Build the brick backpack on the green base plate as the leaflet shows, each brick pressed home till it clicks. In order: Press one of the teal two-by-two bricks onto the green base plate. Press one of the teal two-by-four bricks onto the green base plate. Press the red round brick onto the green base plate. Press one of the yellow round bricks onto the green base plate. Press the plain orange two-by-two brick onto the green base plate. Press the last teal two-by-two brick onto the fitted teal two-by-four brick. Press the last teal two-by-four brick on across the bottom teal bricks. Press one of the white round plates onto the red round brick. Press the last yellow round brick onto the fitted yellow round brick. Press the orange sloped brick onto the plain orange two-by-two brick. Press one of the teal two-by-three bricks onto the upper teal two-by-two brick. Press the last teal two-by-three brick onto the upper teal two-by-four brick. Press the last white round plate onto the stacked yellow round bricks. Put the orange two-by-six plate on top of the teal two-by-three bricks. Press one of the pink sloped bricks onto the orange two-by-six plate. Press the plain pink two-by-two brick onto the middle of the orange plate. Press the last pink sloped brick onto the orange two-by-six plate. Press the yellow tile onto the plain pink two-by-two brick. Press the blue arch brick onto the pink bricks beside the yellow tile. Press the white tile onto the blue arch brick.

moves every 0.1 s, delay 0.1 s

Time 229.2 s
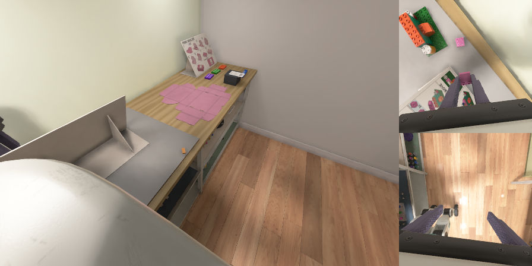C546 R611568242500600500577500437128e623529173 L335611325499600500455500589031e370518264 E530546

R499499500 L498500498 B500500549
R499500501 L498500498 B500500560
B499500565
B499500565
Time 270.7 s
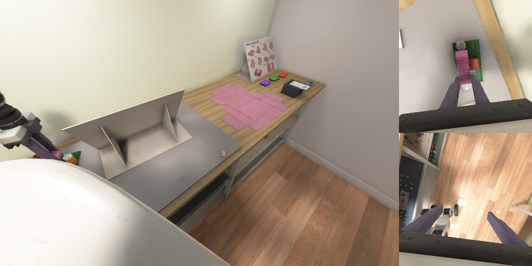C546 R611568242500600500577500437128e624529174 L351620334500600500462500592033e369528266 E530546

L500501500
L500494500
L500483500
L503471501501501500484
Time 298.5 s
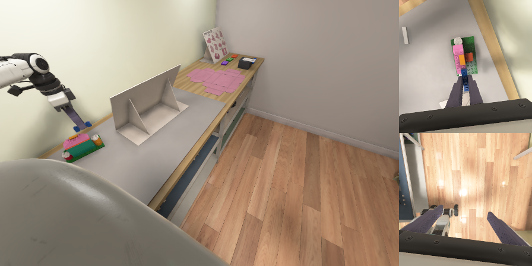C546 R611568242500600500577500437128e624529174 L369610366500600500433500574015e376535291 E530546

B472500500
B479500500
B486500500
B493500500
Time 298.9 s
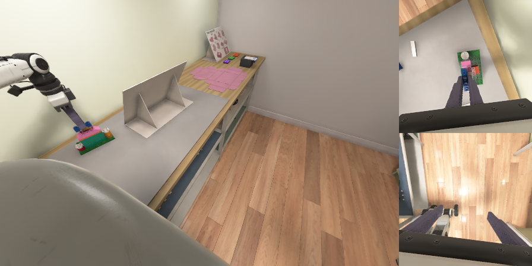C546 R611568242500600500577500437128e624529174 L369609366500600500433500574015e376535291 E530546

hold
hold
L502497504
L504496507
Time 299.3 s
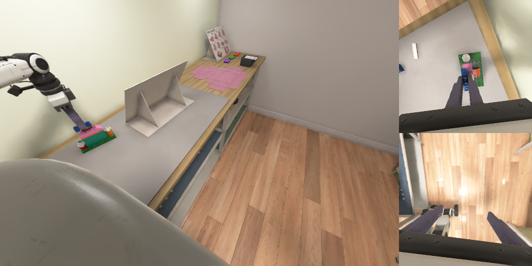C546 R611568242500600500577500437128e624529174 L369610365500600500433500574015e376535291 E530546

L504502507
L503510505
L502509502
L500504501
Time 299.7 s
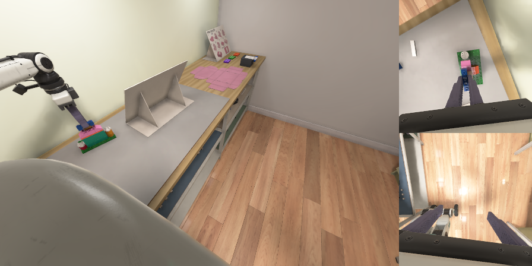C546 R611568242500600500577500437128e624529174 L370611368500600500433501574015e377536294 E530546

hold
L500500500
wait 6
L500499500
hold
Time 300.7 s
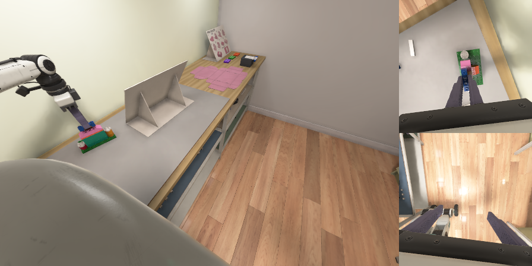C546 R611568242500600500577500437128e624529174 L370612368500600500433500574015e377536294 E530546

hold
hold
L500504499
L500507498
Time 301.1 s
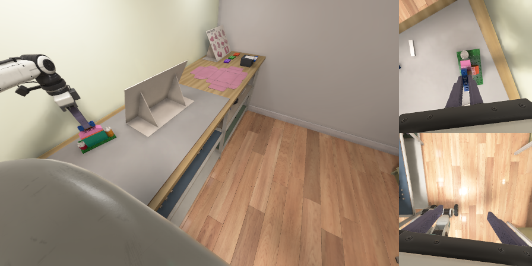C546 R611568242500600500577500437128e624529174 L370612368500600500433500574015e377536294 E530546

L500506498
L500504500
L501503500
L501504500
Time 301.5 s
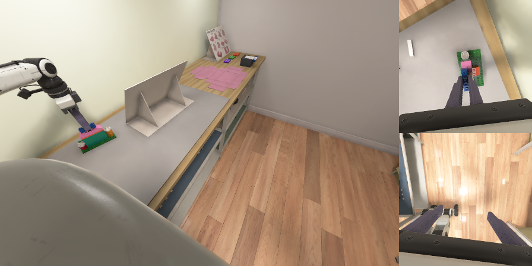C546 R611568242500600500577500437128e624529174 L370614368500600500433500574015e377536294 E530546

L500506500
L500508500
L500511500
L499514500
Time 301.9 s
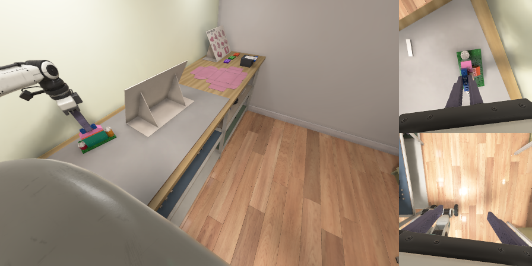C546 R611568242500600500577500437128e624529174 L370615368500600500433500574015e377536294 E530546

hold
hold
L499510500
L499505500
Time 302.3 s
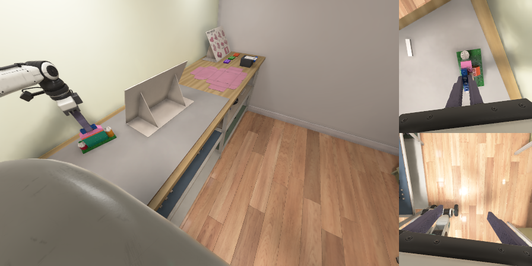C546 R611569243500600500577500437128e623529175 L370615369500600501432500574015e377536295 E530546

L500503500
L500501500
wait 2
L500501500500500500513
L500500500
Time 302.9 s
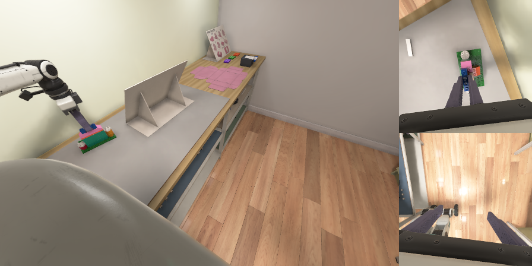C546 R611568242500600500577500437128e624529174 L370615368501600500433500574015e377536294 E530546

hold
hold
L500495500
L500486499
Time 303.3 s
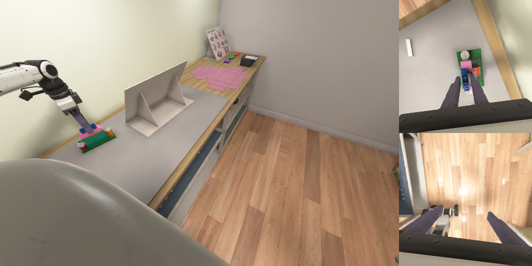C546 R611568242500600500577500437128e624529174 L370615368501600500433500574028e377536294 E530546

L501481492500501500500
L504483478
L506492466500502500500
L507506458499503500500
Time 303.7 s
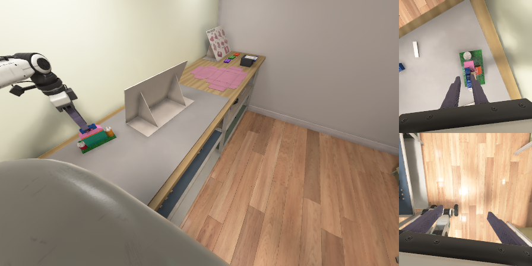C546 R611568242500600500577500437128e624529174 L371608363500600500433500574028e375534288 E530546

L508516455499503500500e488493460
L509519455500503500500
L509519455500503499500
L508518455499503499500
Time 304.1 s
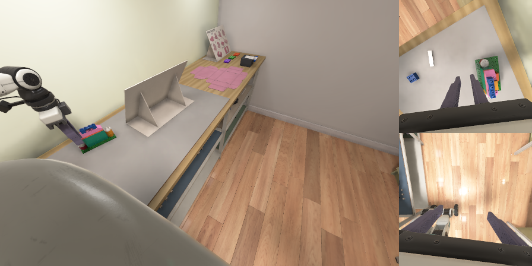C546 R611568242500600500577500437128e624529174 L375613344499600501437499577028e369530270 E530546

L508518455499503499500
L508518455499503500500
L508518457500503500500
L508518459500503499500e502497470
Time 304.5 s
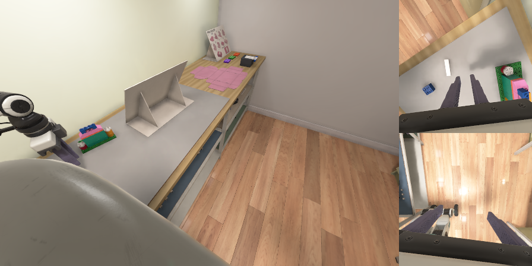C546 R611568242500600500577500437128e624529174 L378622324500600500440500580028e368526255 E530546

L506517467499503499500
L504516480
L502512489
L501506495
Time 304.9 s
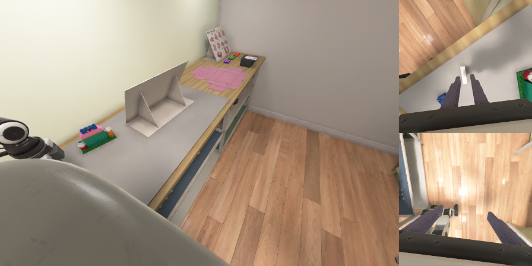C546 R611569242500600500577500437128e624529174 L381630311500600500443500582028e369525246 E530546

hold
hold
hold
L501507502500501500500
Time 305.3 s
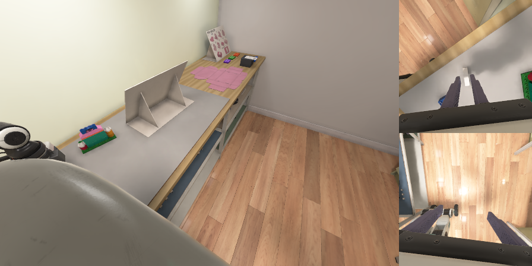C546 R611569242500600500577500437128e624529174 L381631309500600500443500582028e369525246 E530546

L502514504
L502517503
L501516501
L500512500
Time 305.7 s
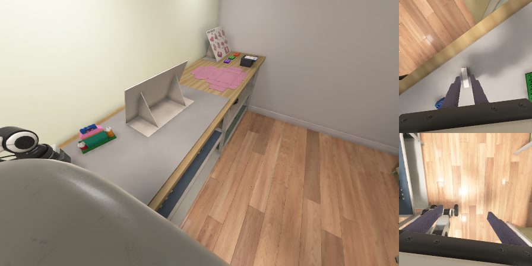C546 R611569242500600500577500437128e624529174 L382637310500600500444501583028e369526249 E530546

L500507500
L500503500
hold
hold
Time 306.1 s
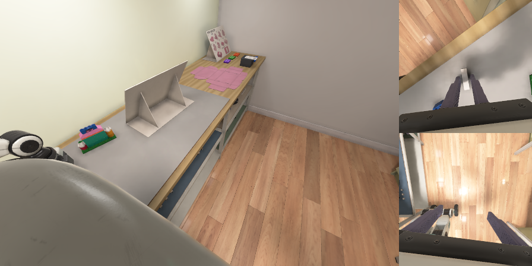C546 R611569242500600500577500437128e624529174 L382640310500600500444500583028e368527251 E530546

L500500500500500500472
hold
hold
hold
hold
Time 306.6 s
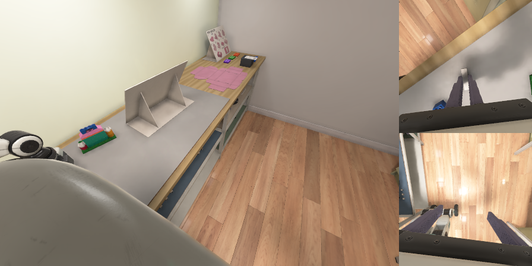C546 R611569242500600500577500437128e624529174 L382640310500600500444500583015e368527251 E530546

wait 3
L499490500e501499493
L499479501e502495489
L499469508500499500500e502494492
L497464517e501496498
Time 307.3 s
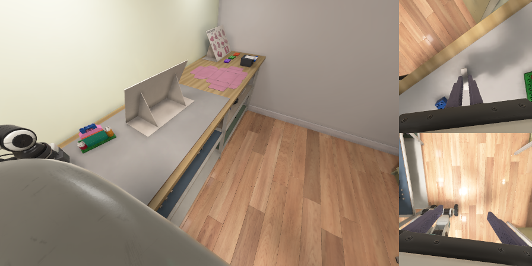C546 R611568242500600500577500437128e624529174 L382633311500600500444500583015e369526249 E530546

L494470529500498500500e499501513
L492478540500497500500e497506526
L492483547500497500500e498509535
L491484547500497500500e500509537
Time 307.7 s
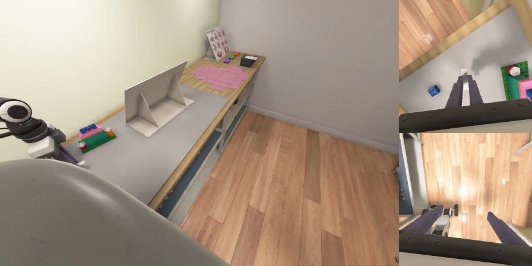C546 R611568242500600500577500437128e624529174 L379621325501600500441501581015e368526253 E530546

L491484546500497501500
L491484547501497501500
L490485546501497501500
L490485546501496501500
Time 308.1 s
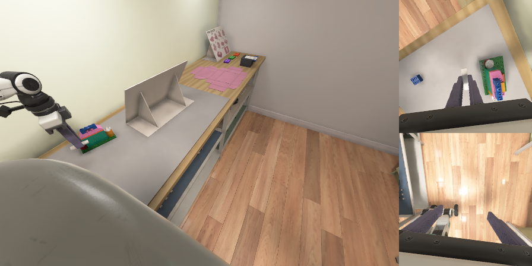C546 R611568242500600500577500437128e624529174 L375614346501600500437501578015e369530270 E530546

L491486544501496501500
L492488541500497500500
L494495531
L495502520501499501500
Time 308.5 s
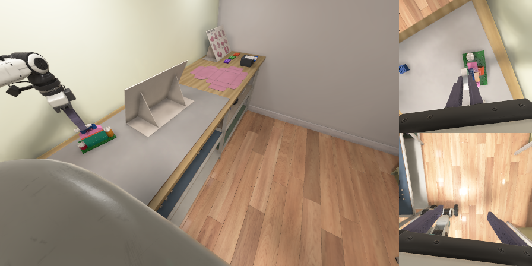C546 R611568242500600500577500437128e624529174 L371608364501600499434502575015e374534288 E530546

L496503509
L498501503
L500501501
hold
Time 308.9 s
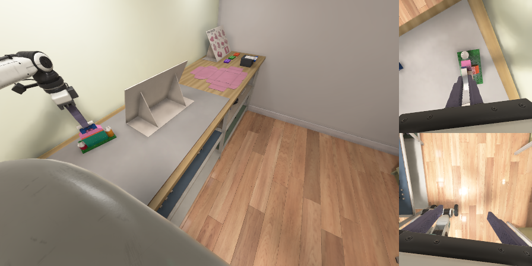C546 R611568242500600500577500437128e624529174 L370609368500600500433500574015e377536293 E530546

hold
hold
L500502500500499500500
L500504500
L500505500500499500500
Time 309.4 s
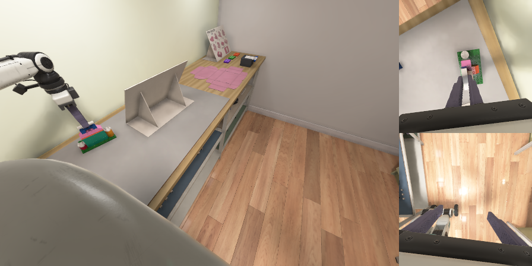C546 R611568242500600500577500437128e624529174 L370610368500600500433500574015e377536293 E530546

L500504499
L500502499
L500501499
L500501501
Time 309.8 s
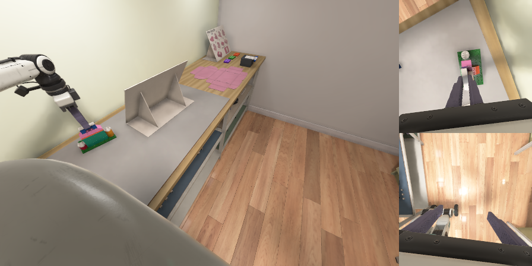C546 R611568242500600500577500437128e624529174 L371611368500600500432500573015e377536293 E530546

hold
L499500501
L499500500
L500500499
